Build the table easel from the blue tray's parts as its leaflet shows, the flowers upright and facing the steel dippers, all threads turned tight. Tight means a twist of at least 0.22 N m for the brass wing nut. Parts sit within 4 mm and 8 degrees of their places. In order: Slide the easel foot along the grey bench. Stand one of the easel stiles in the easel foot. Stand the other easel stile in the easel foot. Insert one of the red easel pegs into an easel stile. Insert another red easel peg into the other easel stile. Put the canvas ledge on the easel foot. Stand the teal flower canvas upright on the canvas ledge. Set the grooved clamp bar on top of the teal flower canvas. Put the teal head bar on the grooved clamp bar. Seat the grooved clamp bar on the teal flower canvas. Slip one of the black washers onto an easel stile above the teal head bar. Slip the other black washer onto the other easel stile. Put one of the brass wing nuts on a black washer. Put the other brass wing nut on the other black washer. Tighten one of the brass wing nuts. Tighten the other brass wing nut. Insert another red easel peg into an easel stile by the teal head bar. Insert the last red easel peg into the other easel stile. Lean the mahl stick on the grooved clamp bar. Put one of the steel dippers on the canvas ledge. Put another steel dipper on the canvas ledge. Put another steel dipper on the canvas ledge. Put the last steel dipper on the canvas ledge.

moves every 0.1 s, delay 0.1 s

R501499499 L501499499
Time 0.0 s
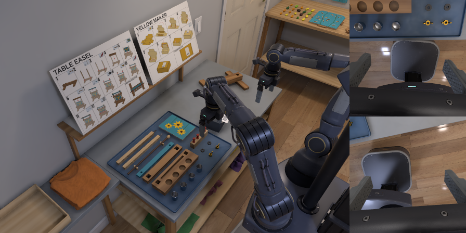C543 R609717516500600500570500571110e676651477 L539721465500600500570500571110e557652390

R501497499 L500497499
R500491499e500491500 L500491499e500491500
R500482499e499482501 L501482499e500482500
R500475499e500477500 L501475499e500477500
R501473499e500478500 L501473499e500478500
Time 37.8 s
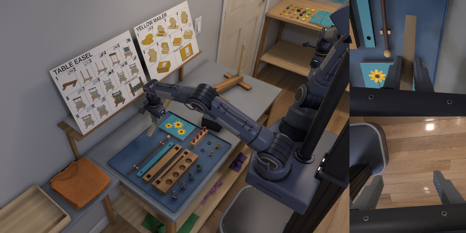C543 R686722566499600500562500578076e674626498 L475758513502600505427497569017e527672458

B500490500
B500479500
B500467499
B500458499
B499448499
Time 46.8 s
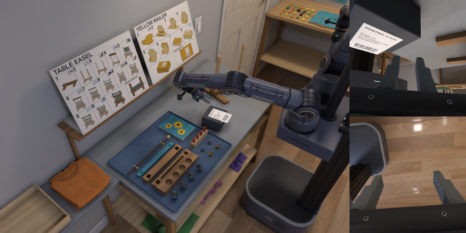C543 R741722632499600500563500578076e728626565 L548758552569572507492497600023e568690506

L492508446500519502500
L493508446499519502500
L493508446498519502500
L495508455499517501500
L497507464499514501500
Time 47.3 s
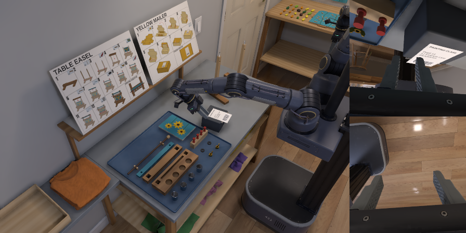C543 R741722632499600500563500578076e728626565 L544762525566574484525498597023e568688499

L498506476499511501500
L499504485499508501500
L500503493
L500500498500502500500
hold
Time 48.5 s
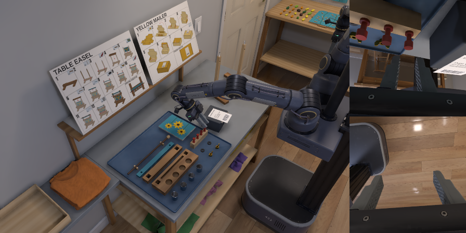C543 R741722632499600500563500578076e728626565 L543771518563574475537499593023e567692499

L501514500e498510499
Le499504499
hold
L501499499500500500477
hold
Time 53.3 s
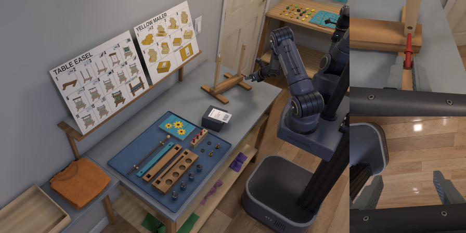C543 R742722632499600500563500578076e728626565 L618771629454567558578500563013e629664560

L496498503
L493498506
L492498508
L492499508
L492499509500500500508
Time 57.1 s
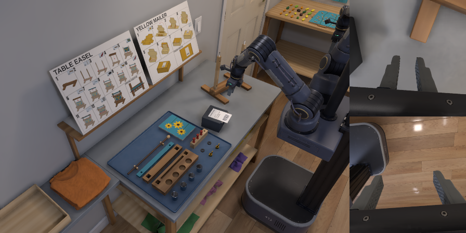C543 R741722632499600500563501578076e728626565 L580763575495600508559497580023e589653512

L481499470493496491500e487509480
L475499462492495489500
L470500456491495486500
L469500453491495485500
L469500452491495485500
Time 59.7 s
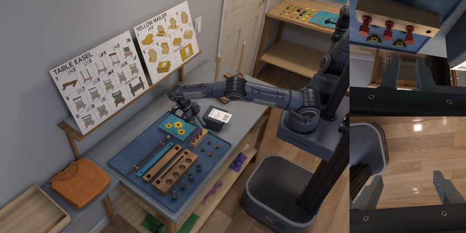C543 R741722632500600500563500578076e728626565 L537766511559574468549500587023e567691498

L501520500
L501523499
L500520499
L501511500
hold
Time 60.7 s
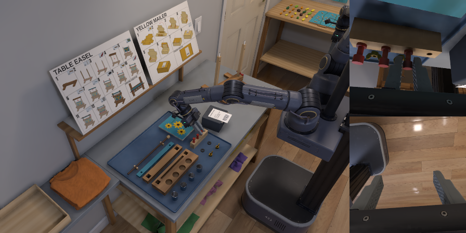C543 R741722632499600500563500578076e728626565 L537776511558574466551500586013e566698500

hold
hold
hold
L501488500
L501477500
L501472500501500501500
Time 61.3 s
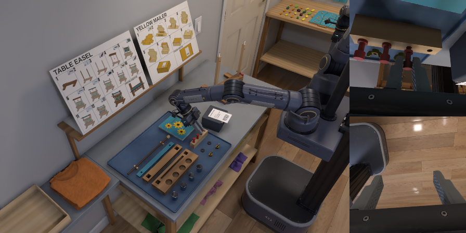C543 R741722632500600500563500578076e728626565 L537771511558574466551500586013e567694500

L502474501502501502500
L503479504504501505500
L506484507506501508500e508469484
L511486513508501512500e513461479
L515486519510502515500
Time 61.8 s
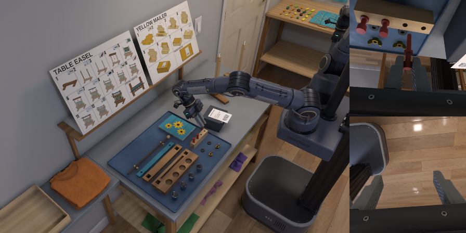C543 R741722632500600500563500578076e728626565 L539762514548583472553499585013e571678493

L519487525510502517500
L522488527510502517500
L523490530509503517500
L522491529508503517500
L522492530508504518500
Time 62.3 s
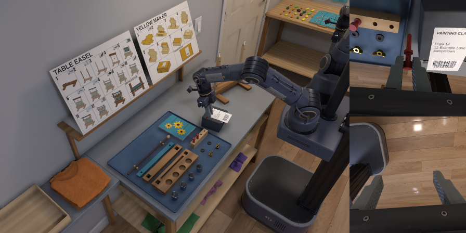C543 R741722632500600500563500578076e728626565 L550756528519597485557502582013e582657487

L522493531508504518500
L522495532507505518500
L520496533507505517500
L519498534507506517500e514487511
L517500535508507517500
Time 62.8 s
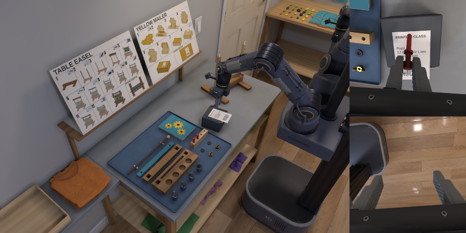C543 R741722632500600500563500578076e728626565 L560754545486599498562510578013e593646491

L517503538509508516500
L516506540510508515500
L516510542511508514500
L515512542512508512500e502504534
L512512536511506509500e498507528
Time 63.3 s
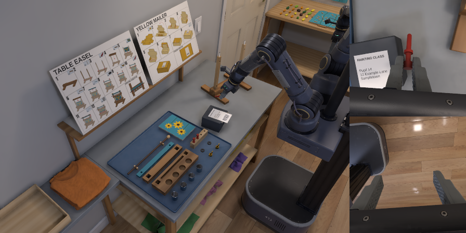C543 R741722632500600500563500578076e728626565 L569758567462591519570514570013e596645506

L509511528509505506500
L507512528510504505500
L507514532512505505500
L508518537515505505500
L508517537516505505500
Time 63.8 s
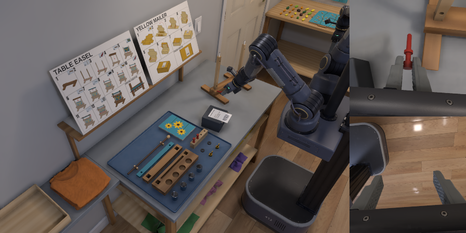C543 R741722632499600500563500578076e728626565 L574766584457581540575507566013e590654516

L505513530515504505500
L503508521512503504500
L500504514509502504500
L499502510507501504500
L499501505505500503500
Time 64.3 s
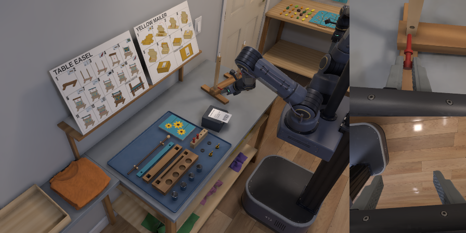C543 R741722632499600500563500578076e728626565 L575771595455568557578500562013e580669518

L500500501502500502500
hold
hold
L497499503499500499508
L494499507
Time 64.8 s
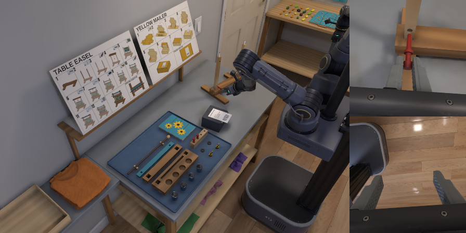C543 R741722632499600500563500578076e728626565 L575771596454567558578500562013e579670519

L492499509
L493499509
L492499509
L493499509500500500508
L492499509
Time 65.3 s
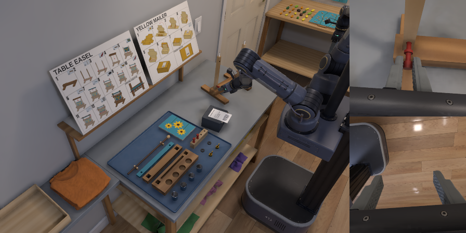C543 R741722632499600500563500578076e728626565 L571771601454568557578500562013e580671521

L493499508
L496499505
L498498502500500500508
hold
L500499500
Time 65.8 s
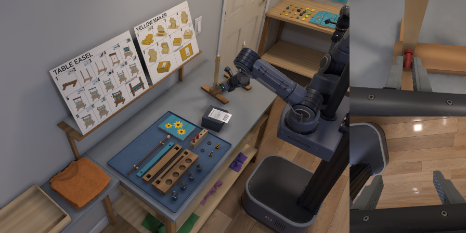C543 R741722632499600500563500578076e728626565 L569771603454568557578500562014e581671522

hold
L500499500501500500513
hold
hold
hold
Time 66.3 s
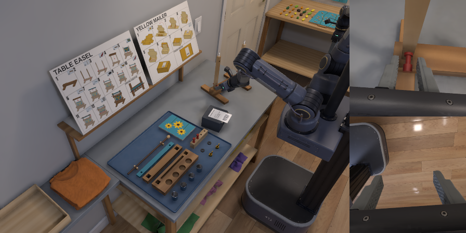C543 R741722632499600500563500578076e728626565 L569771604454568558578500562026e580671522

L504495495e504493500
L509487488
L512482483498501500540
L510485483496503501540
L506487482492505501540
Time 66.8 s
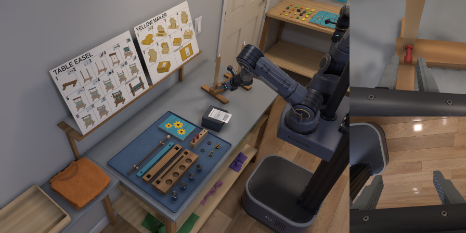C543 R742722632499600500563500578076e728626565 L572765598455569557579502561026e584663518

L503487475486506501540
L500483467482505502540
L496481462481505503540
L491481462482505502538
L487483463484505502500
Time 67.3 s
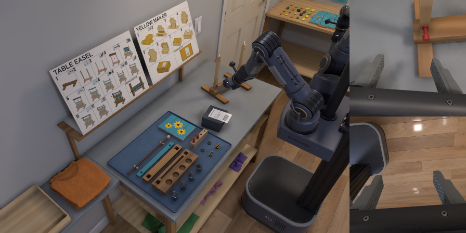C543 R742722632499600500563500578076e728626565 L571757582457581539584521549085e599645514

L485487468487505502500
L484492472489506501500
L479494471491507500500
L472496463491510500500
L467499457491513499500
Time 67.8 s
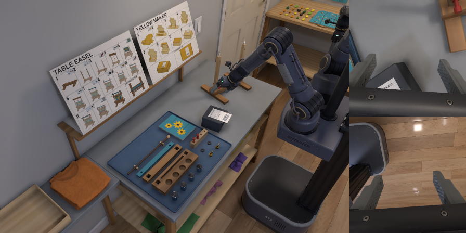C543 R741722632499600500563501578076e728626565 L560752566460587528589531533094e603640504

L465502455491514499500
L466504455492515499500
L468506453493515498500
L469507451494515497500
L470508451494514497500
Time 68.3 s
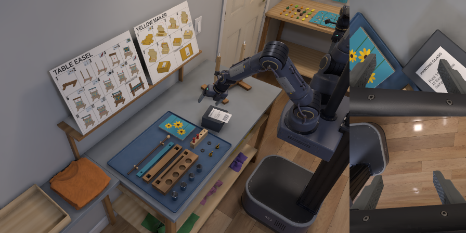C543 R741722632499600500563501578076e728626565 L542755542470592525595530505094e594646482

L471509450494514497500
L473509450494513497500
L474509449495513497500
L475509450495513497500
L476510449494513497500
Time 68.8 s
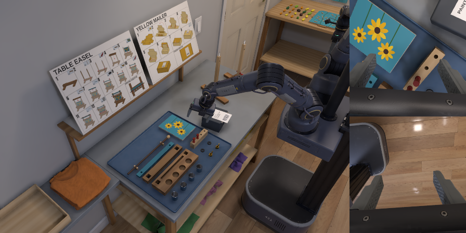C543 R741722632499600500563500578076e728626565 L527760516481596522595523480094e588657464

L477510449494512497500e492524478
L477510447493512497500e492525480
L478510447493512496500
L479509448493512496500
L479510447493511497500
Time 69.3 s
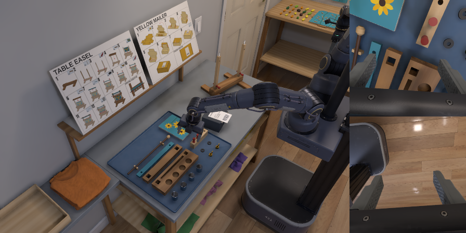C543 R741722632499600500563500578076e728626565 L515765489492599513589513457094e584670455

L480510445493511497500
L482510447493512496500
L485510453492511497500
L489509466493509498500
L493506479495506499500
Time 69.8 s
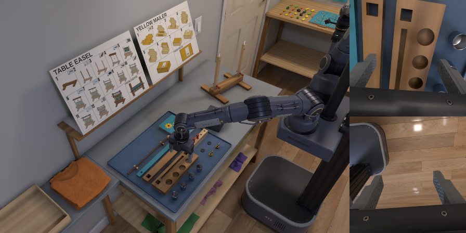C543 R741722632499600500563500578076e728626565 L506771464499600502580502439094e578683454

L497502490
L500499498499501500500
hold
hold
hold
hold
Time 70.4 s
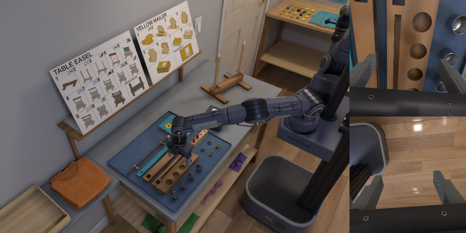C543 R741722632500600500563500578076e728626565 L505772462500600500578500437094e577685455

L501498501
hold
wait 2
L502510500
L502521500
L502526499
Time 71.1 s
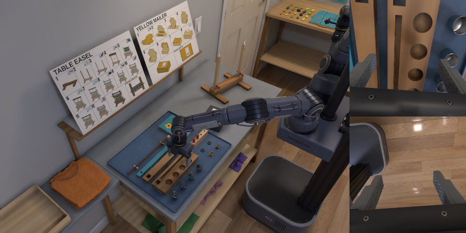C543 R741722632499600500563500578076e728626565 L505774462500600500578500437094e577687455

L501524499
L502522500
L501519500
L501511500
hold
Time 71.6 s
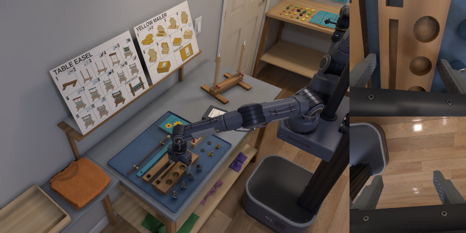C543 R741722632500600500563500578076e728626565 L505786462500600500578500437094e575693455

L501499500
L501499500500500500460
L501499500500500500460
L500498500500500500460
hold
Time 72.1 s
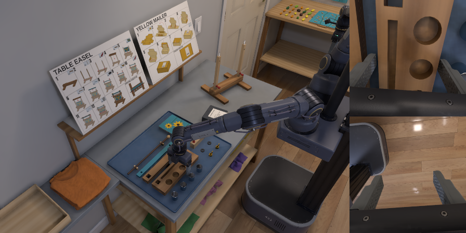C543 R741722632500600500563500578076e728626565 L505787462500600500578500437082e575693455

L501499500500500501460
L501499501500500501490
L501499500500500500490
L501499500500500500490
hold
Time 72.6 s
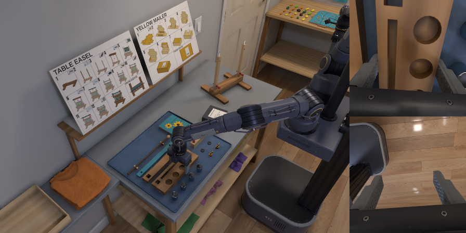C543 R741722632500600500563500578076e728626565 L505787462500600500578500437080e575693455

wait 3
R492501500501498504534 L501483500
R482501501502496507500 L501468501e506483496
R477501501503495509500 L501463501
R475501501503494510500 L504470504
R471502501503493511500 L508474513500501500500
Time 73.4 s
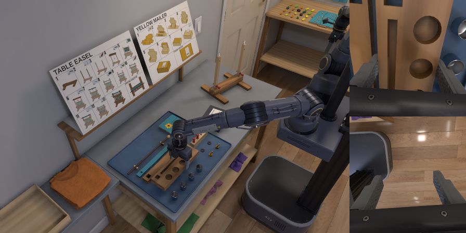C543 R732723632488599503557504582089e730627563 L505775462500600500578500437080e577686454

R467502501504493513500 L513475525499502499500
R466502501504493513500 L517474536499503499500
R466502500504492513500 L520473544499503499500
R465501501504492514500 L523472548499503499500
R466501500504492514500 L523474548499504498500
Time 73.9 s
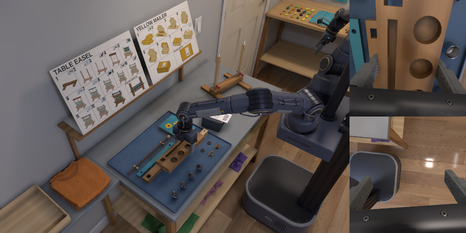C543 R713723633465593507543510590110e734628562 L514762481501600498575498434080e581672459

R465500500505492514500 L523475549500504498500
R466500500505493514500 L523478549500503498500
R465500500505493514500 L524479551500503498500e503486515
R466500499504492513500 L524480549500503498500
R464499498504492513500 L525480550500503499500
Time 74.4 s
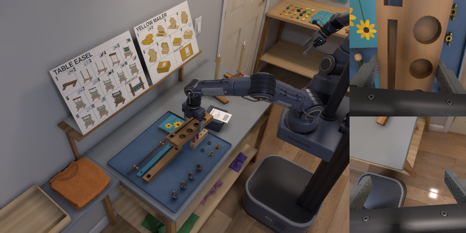C543 R694724633443582508528510595110e739629567 L526751507505600498571495429080e583663467

R464498499504492514500 L526482549500503499500
R463497498505492514500 L527482550500503499500
R464497499505492513500 L527483549500502499500
R464496497504492513500 L529482549501502500500
R465496498504493513500 L529482548501502500500e500495519
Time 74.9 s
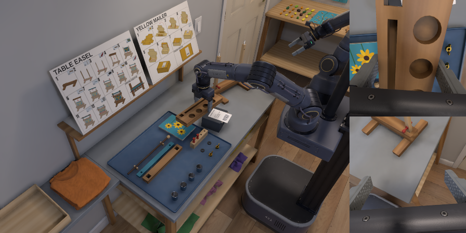C543 R674723632425566504511507599110e739629578 L540743533506600498568494427080e584657478

R470496498503494511500 L529482547
R475496498503495510500 L529483546500502500500
R474495498503494510500 L530482545
R470495497503493511500 L532481545
R471495497503494510500 L532481545501501501500
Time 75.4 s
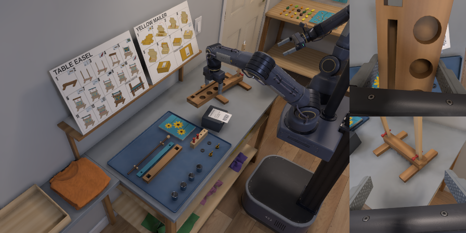C543 R659721632414550498499502600110e732629590 L556734557506600498566494425080e585655490

R477496497503495509500 L532480544
R488497498 L533479543501501501500
R497498499 L533479543501501501500e503500530
L534479543e504501532
L533479542500501501500e506501533
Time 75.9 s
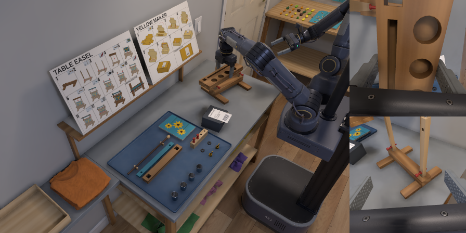C543 R652720631410543496495499600110e728630595 L573724580504600499565496424080e587653505

L533478543500501502500
L534477543
L533478540501501502500
L533478540
R501499499500500501500 L532478539501501502500
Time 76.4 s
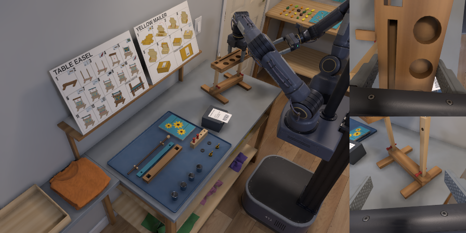C543 R652720631410543496495500600110e728630595 L590713602502600499564498423080e595654524

L531480537
L526484530500501501500
R500499498 L518489520500501501500
L510493510
hold
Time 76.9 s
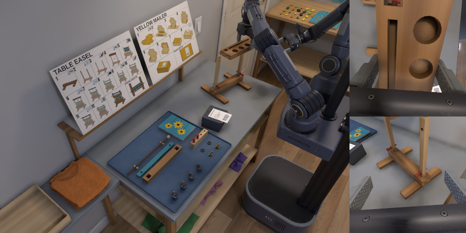C543 R653720632410543496495500600110e728630596 L602706616500600499563499422080e604656539

hold
hold
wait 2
L500499497
R501498498
hold
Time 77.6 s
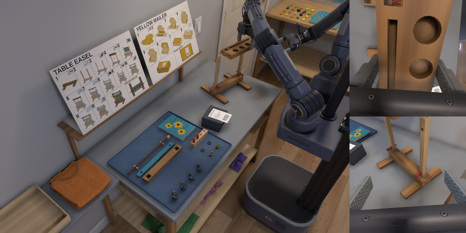C543 R653720631410543496495500600110e728630596 L602707616500600499563500422080e603656538

L500498498
R500499498
hold
L497499502
L491500509
L486501516500501500500
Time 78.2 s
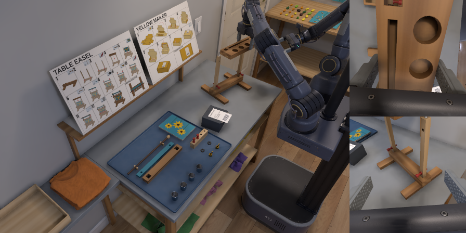C543 R653719631410543496495500600110e728630595 L600707618500600500563500422080e604657540

L484502518
L487505514
L493510507
L497514501
L499517499
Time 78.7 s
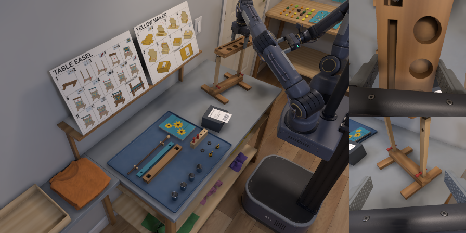C543 R653719631410543496495500600110e728630595 L595711625500600499562500421080e605664548

L500515498e492506497
L501512498
L501506498
L500502498
hold
